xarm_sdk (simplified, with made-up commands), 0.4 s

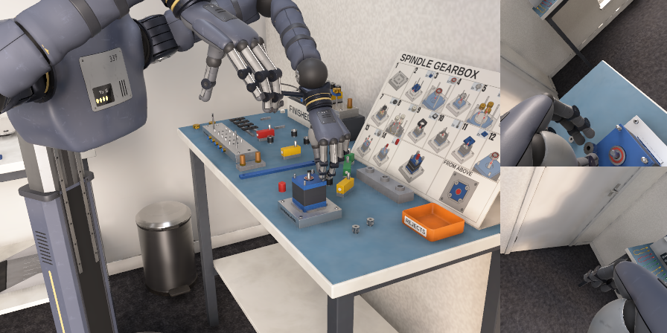R 559 -184 383, 0 0 -100, 100 0 0, 96, tips 15 -12 123, 21 106 124, 4 106 125, -13 107 122, -28 104 102. L 532 199 114, -1 0 -100, -70 71 1, 17, tips 15 -31 124, 24 -63 126, 7 -63 125, -10 -40 66, -21 -39 59. Base. Camera 939 -806 575, -47 80 -38, 87 49 -5
right.set_servo_cartesian([559.3, -183.7, 383.0, -180.0, -0.1, 90.0])
right.set_gripper_position(850)
right.move_thumb(14.9, -12.0, 123.1)
right.move_index(21.1, 105.6, 124.2)
right.move_middle(3.9, 106.3, 125.3)
right.move_ring(-12.5, 106.7, 121.6)
right.move_little(-28.1, 104.4, 102.2)
left.set_servo_cartesian([532.1, 199.0, 114.0, 179.6, -0.2, -135.2])
left.set_gripper_position(149)
left.move_thumb(15.0, -31.2, 124.2)
left.move_index(24.1, -63.2, 125.7)
left.move_middle(6.7, -62.8, 124.8)
left.move_ring(-9.9, -40.2, 66.0)
left.move_little(-21.4, -38.8, 59.2)
base.move(0.0, 0.0, 0.0)

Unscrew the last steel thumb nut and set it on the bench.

right.set_servo_cartesian([559.4, -183.0, 383.4, -180.0, 0.0, 90.0])
left.set_servo_cartesian([532.2, 200.0, 114.1, 179.7, -0.3, -160.0])
left.set_gripper_position(145)
left.move_thumb(15.1, -31.4, 124.2)
left.move_index(24.0, -63.2, 125.6)
left.move_middle(6.6, -61.8, 124.8)
left.move_ring(-10.0, -40.3, 65.6)
left.move_little(-21.1, -38.8, 59.3)
base.move(0.0, -0.1, 0.0)
